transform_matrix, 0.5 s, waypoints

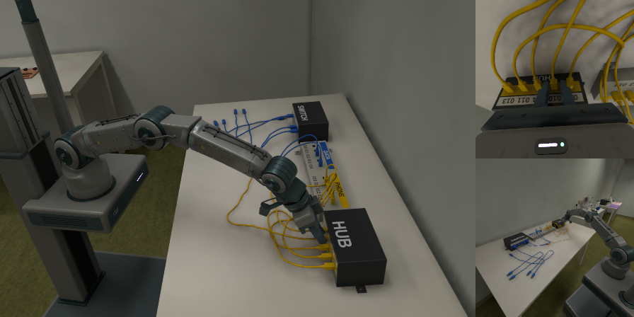R 837 -183 53, 46 6 -89, -19 98 -3, 23. Base. Camera 846 -992 816, -21 82 -54, 98 20 -8
matrix: -0.870 -0.190 0.456 0.837 -0.182 0.981 0.063 -0.183 -0.459 -0.028 -0.888 0.053; gripper: 0.023
base: 0.000 0.000 0.000

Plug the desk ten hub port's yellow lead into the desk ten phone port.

matrix: -0.863 -0.303 0.404 0.786 -0.283 0.953 0.109 -0.155 -0.418 -0.020 -0.908 0.128; gripper: 0.020
base: 0.000 0.000 -0.001
